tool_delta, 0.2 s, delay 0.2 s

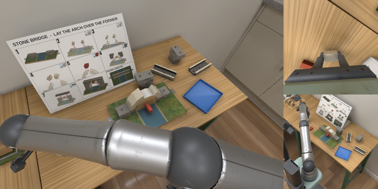R -242 560 166, 8 98 17, -87 -2 49, 43. Camera 598, 3 82 56, 100 -3 0

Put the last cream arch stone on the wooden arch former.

R417464468498510515490
